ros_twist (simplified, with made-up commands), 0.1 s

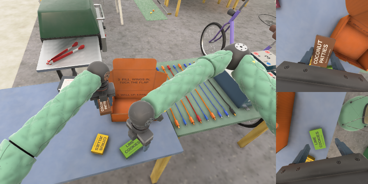R 579 44 106, 0 0 -100, -100 -8 0, 84. L 813 87 133, 0 0 -100, -30 -95 0, 54. Base. Camera 351 241 759, 53 -41 -75, -57 -82 5

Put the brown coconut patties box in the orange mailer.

right_twist: {linear: {x: 0.000, y: 0.000, z: 0.000}, angular: {x: 0.00, y: 0.00, z: 0.00}}
right_gripper: {position: 0.084}
left_twist: {linear: {x: -0.003, y: -0.233, z: -0.001}, angular: {x: -0.02, y: 0.04, z: -0.47}}
left_gripper: {position: 0.052}
cmd_vel: {linear: {x: 0.000, y: 0.000}, angular: {z: 0.00}}
